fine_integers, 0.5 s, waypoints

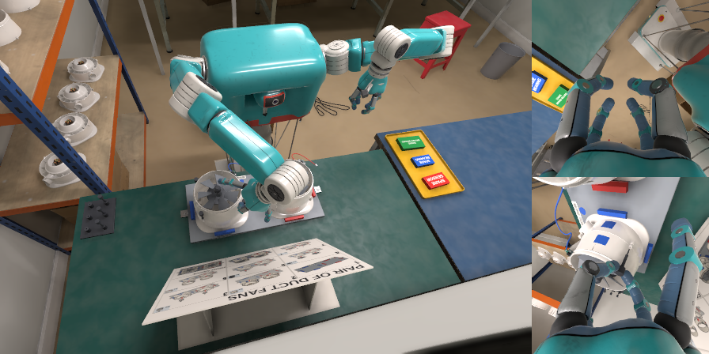R 529 -189 131, -35 -33 -88, 70 -72 -1, 8, tips 0 -11 123, 82 0 118, 0 10 123, -82 0 118. L 303 265 180, 1 -1 -100, -6 -100 1, 31, tips 0 22 123, 22 0 123, 0 -22 123, -22 0 123. Base. Camera 846 -262 764, -50 20 -84, 28 96 6
52943,-18926,13141,26711,10893,-6805,802,0,-1120,12252,8194,0,11850,0,1022,12309,-8243,0,11828,30270,26521,18017,31303,-992,106,3067,0,2242,12300,2204,0,12311,0,-2164,12286,-2209,0,12330,0,0,0

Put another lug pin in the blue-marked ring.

52888,-19293,12305,26609,10804,-6744,0,0,-631,12082,8185,0,11860,0,457,12052,-8211,0,11846,30265,26540,18012,31300,-993,105,3076,0,2228,12272,2238,0,12322,0,-2198,12298,-2183,0,12314,0,-1,-3
